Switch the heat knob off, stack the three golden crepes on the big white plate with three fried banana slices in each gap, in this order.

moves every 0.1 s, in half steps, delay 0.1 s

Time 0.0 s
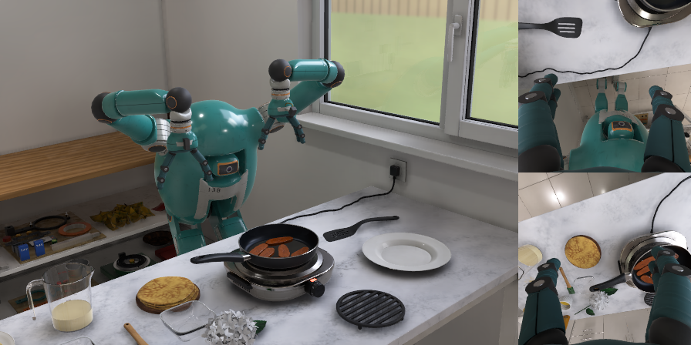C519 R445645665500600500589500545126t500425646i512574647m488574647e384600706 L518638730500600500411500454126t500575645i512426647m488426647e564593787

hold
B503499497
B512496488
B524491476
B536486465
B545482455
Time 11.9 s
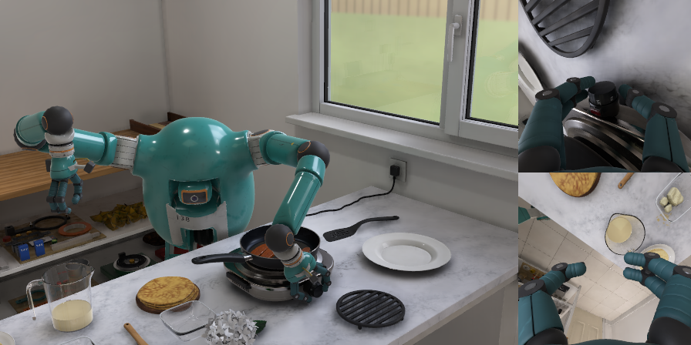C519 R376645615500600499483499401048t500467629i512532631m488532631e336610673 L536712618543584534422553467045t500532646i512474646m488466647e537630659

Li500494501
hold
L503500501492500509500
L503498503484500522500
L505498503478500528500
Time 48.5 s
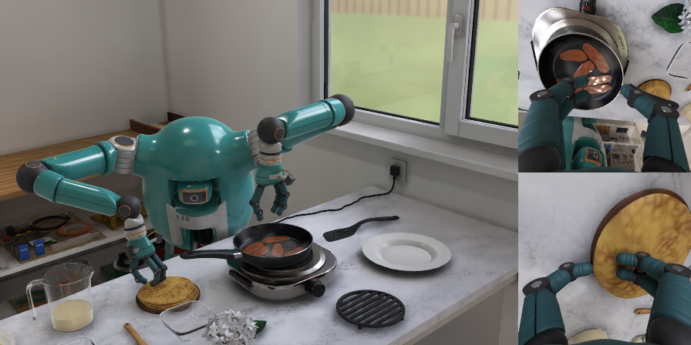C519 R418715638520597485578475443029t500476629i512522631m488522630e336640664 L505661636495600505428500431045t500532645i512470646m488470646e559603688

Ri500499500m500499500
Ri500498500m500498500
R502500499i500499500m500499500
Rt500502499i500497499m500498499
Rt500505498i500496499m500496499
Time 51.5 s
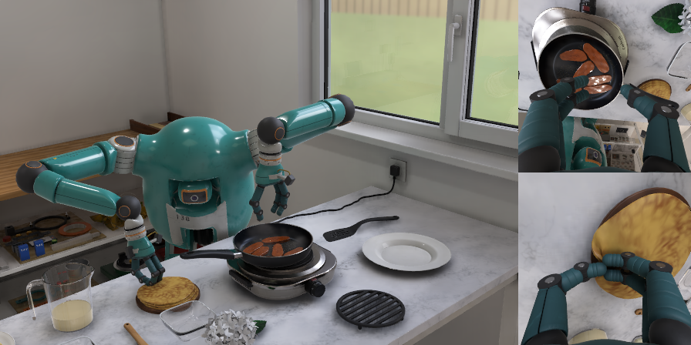C519 R418715638520597485578475443000t500494627i512506629m488506629e336640664 L505661636495600505428500431045t500532645i512470646m488470646e559603688

hold
Rm500498500
Rt500502499i500497499
Rm500497499
hold
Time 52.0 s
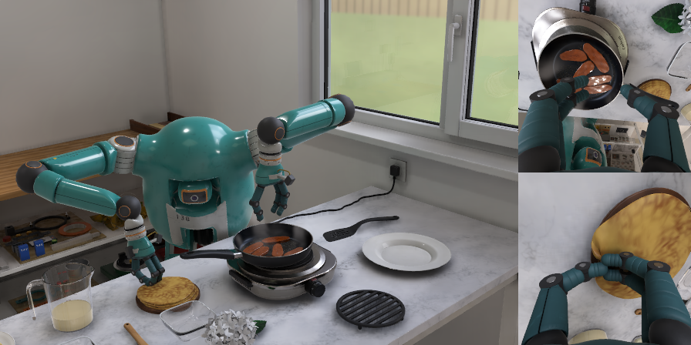C519 R418715638520597485578475443000t500495627i512504629m488504629e336640664 L505661636495600505428500431045t500532645i512470646m488470646e559603688

Rt500502500
hold
Ri500498499
Ri500497499m500498499
Rt500502499
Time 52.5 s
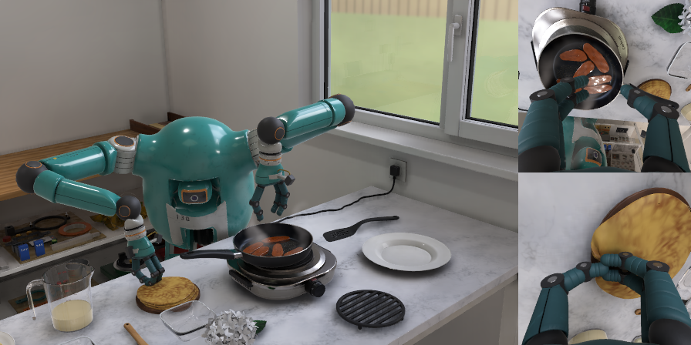C519 R418715638520597485578475443000t500496627i512503629m488503629e336640664 L505661636495600505428500431045t500532645i512470646m488470646e559603688

hold
hold
Rm500498499
hold
hold
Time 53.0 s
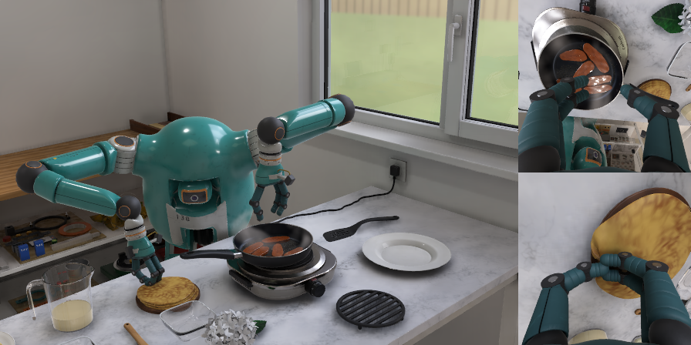C519 R418715638520597485578475443000t500497627i512503629m488503629e336640664 L505661636495600505428500431045t500532645i512470646m488470646e559603688

hold
hold
hold
hold
hold
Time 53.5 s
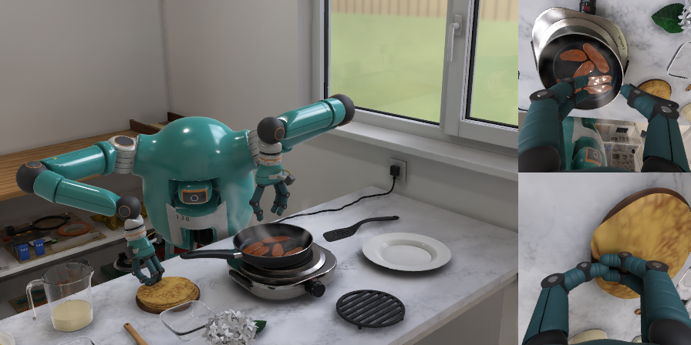C519 R418715638520597485578475443000t500497627i512503629m488503629e336640664 L505661636495600505428500431045t500532645i512470646m488470646e559603688

hold
hold
hold
R500498500497500499500
R502496499t500494501i500505500m500505501
